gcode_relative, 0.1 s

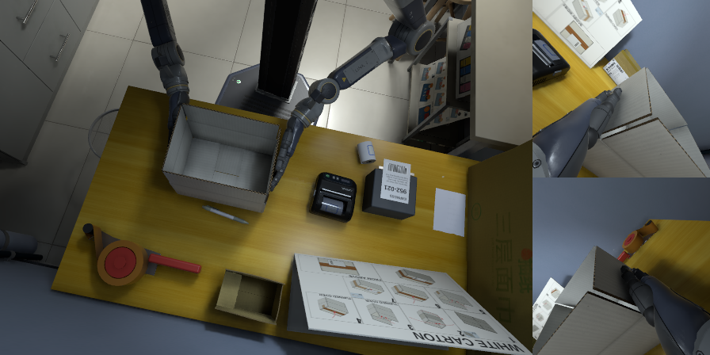R 485 -54 857, 27 95 -13, 91 -30 -28, 29, tips 56 104 74, 27 143 97, 5 153 102, -17 144 98, -40 124 84. L 466 85 857, 52 -84 -14, -80 -54 28, 28, tips 56 -104 74, 28 -142 98, 6 -153 103, -17 -144 98, -40 -123 85. Base. Camera 772 163 1645, -30 -3 -95, -34 94 7

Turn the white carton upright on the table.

T1 G91 G1 X0.8 Y-5.8 Z0.4 A0.0 B0.0 C0.0 S27.4
T2 G91 G1 X-0.2 Y5.8 Z0.6 A0.0 B0.0 C0.0 S25.4
T2 M100 (index) 0.0 -1.0 -0.9
T2 M100 (middle) 0.4 -0.3 -1.3
